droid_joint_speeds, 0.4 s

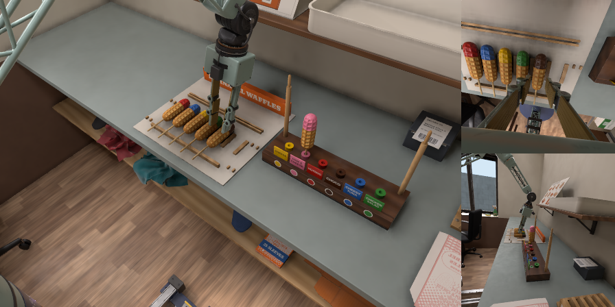R joints 0 53 87 5 53 -4, 829 26 869, -24 7 -97, 1 -100 -7, 41. Torso joints 155. Camera 252 -576 1622, 48 47 -74, 65 -76 -7

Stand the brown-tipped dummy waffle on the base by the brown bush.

[0.00, 0.07, 0.00, 0.01, -0.07, 0.00, 0.77, 0.000]
